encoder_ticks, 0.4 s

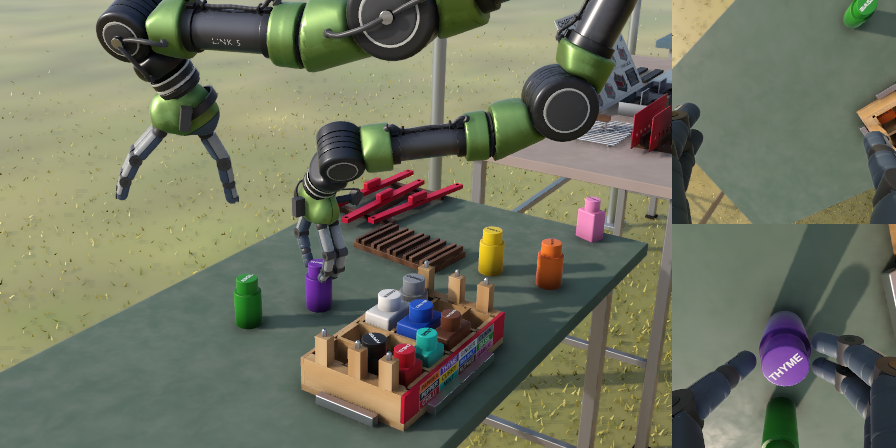R joints -11 16 68 -37 -64 -112, 598 -184 859, 0 0 -100, -69 72 0, 44, tips 0 -31 145, 12 30 146, -12 30 147. L joints -8 60 31 20 -116 32, 736 89 1092, 17 -2 -99, -92 -36 -15, 126, tips 0 75 145, 12 -74 147, -12 -74 147. Torso joints 769. Base. Camera 310 1200 1529, 17 -91 -39, -98 -18 -1
1926,2226,2822,1628,1316,771,44,0,-31,145,12,30,146,-12,30,147,1952,2734,2396,2279,733,2416,126,0,75,145,12,-74,147,-12,-74,147,769,0,0,2048

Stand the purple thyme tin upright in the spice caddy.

1926,2226,2822,1628,1316,771,31,0,-24,145,12,23,146,-12,22,147,1952,2734,2395,2279,733,2416,126,0,75,145,12,-74,147,-12,-74,147,769,0,0,2048
